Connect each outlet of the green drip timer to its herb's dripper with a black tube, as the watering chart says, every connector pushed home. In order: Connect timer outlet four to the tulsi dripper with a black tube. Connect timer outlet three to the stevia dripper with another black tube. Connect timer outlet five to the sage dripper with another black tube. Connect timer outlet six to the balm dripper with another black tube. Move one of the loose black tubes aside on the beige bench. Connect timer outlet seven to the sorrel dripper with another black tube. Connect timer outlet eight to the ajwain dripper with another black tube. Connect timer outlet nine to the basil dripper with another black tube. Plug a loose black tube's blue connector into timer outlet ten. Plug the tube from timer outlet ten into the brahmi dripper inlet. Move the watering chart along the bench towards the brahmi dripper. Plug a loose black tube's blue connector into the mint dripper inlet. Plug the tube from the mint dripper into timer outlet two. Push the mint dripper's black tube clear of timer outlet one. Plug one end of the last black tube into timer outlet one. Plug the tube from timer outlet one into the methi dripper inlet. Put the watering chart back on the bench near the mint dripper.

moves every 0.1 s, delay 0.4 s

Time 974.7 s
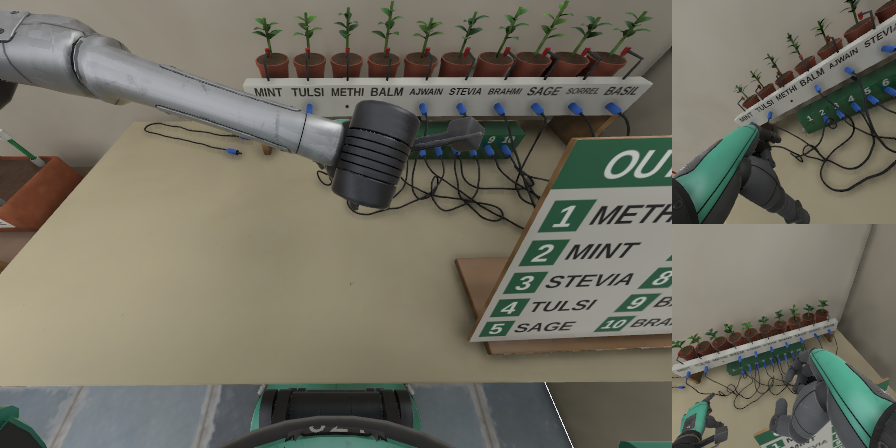C555 R573495300439577520553521582015t517526606i517568608m506543574r490541566l478539560e627522239 L503566325500596529526528407072t515512623i515394624m506456574r490460566l479461559e426509293 E500543

hold
hold
hold
R500500500
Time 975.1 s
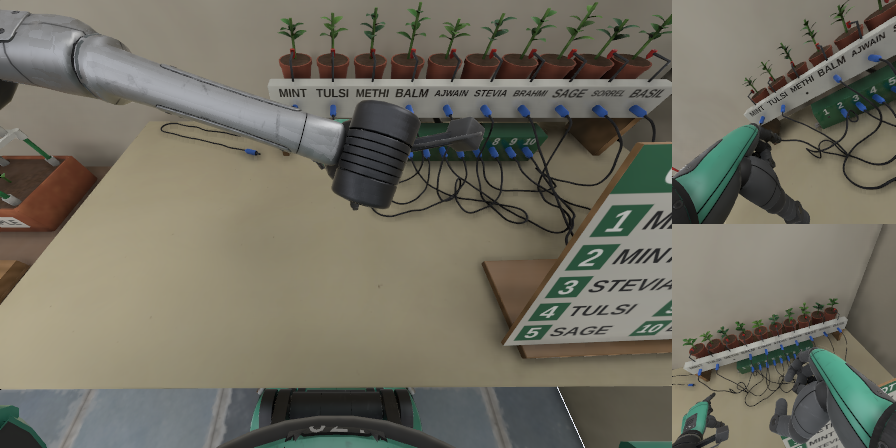C555 R573494300440577520553520582015t517526606i517568608m506543574r490541566l478539560e630522239 L503566325500596529526527408072t515512623i515394624m506456574r490460566l479461559e430509293 E500543

hold
hold
hold
hold
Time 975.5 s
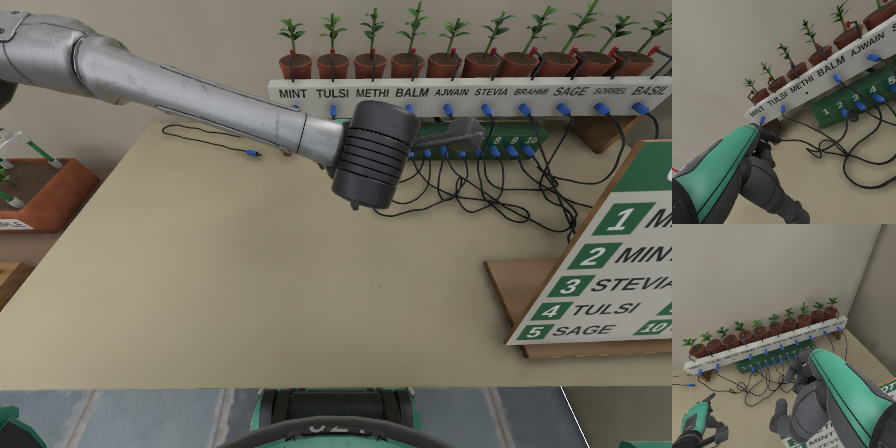C555 R573495300439577520553521582015t517526606i517568608m506543574r490541566l478539560e626522239 L503566325499596529526528407072t515512623i515394624m506456574r490460566l479461559e426509293 E500543

hold
hold
L495500500498499499500t500493502i500502501
L490501501494497499500t500488502i500507502
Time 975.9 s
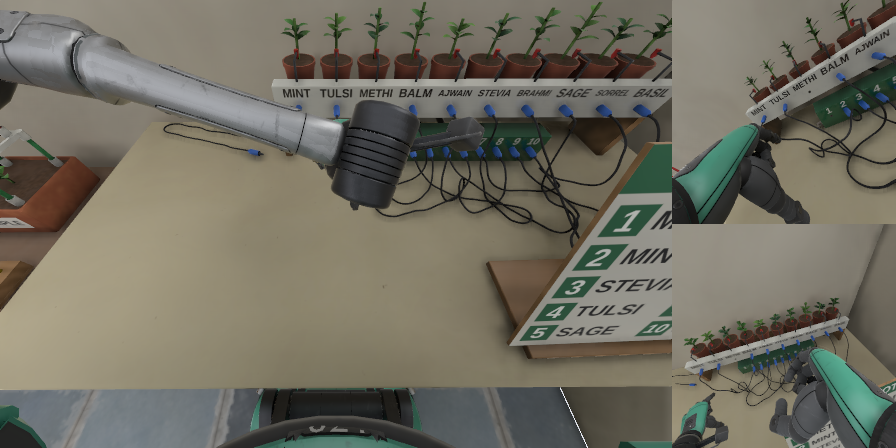C555 R573495300439577520553521582015t517526606i517568608m506543574r490541566l478539560e627522239 L503566325500596529526528407072t515512623i515394624m506456574r490460566l479461559e426509293 E500543

L485502502490494498500t500485501i499511502
L480502503488490497500t500489498i500512501
L479502503488487496500t500491493i500512495
L480502503489485496500t500490487i500510491
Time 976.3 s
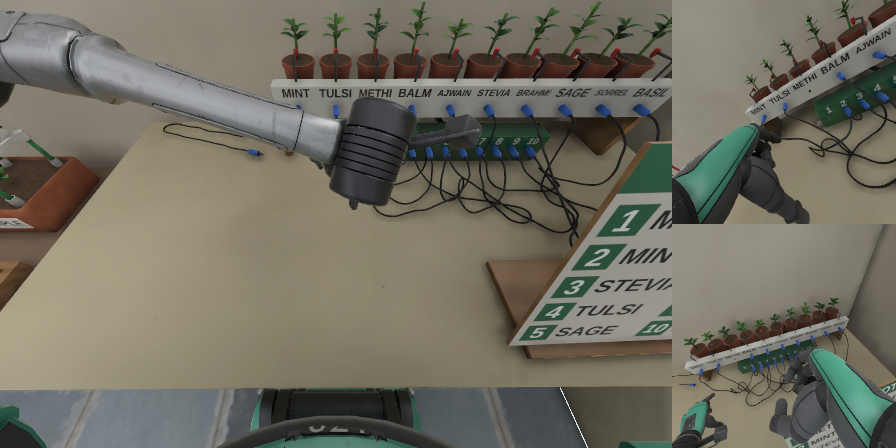C555 R573495300439577520553521582015t517526606i517568608m506543574r490541566l478539560e627522239 L502566325500596527527526407069t515509624i515395624m506456574r490460566l479461559e426509293 E500543

L482503503490484496500t501490484i500511484
L484502502491484495500t501490488i501511486
L486502502492483495500t501488493i501510491e494501498
L487502502493483495500t501490498i502510497e497493497
